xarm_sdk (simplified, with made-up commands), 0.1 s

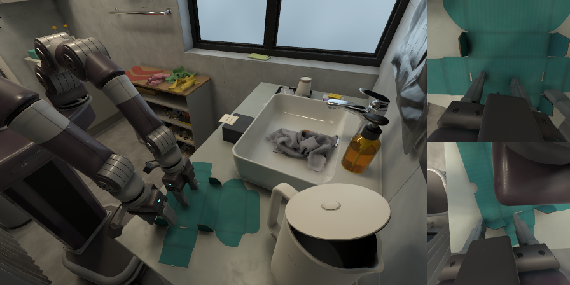R 546 -71 34, 19 12 -97, 97 10 20, 62. L 582 38 17, 21 -1 -98, -3 -100 0, 58. Base. Camera 816 -294 559, -28 71 -64, 95 31 -7
right.set_servo_cartesian([546.3, -70.6, 33.9, 168.4, -5.6, 97.3])
right.set_gripper_position(563)
left.set_servo_cartesian([582.4, 37.5, 16.6, 180.0, -12.4, -1.8])
left.set_gripper_position(522)
base.move(0.0, 0.0, 0.0)

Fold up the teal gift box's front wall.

right.set_servo_cartesian([558.2, -69.9, 43.6, 167.9, -5.7, 97.2])
right.set_gripper_position(557)
left.set_servo_cartesian([579.8, 38.0, 7.5, 179.8, -11.9, -1.9])
base.move(0.1, 0.0, 0.0)
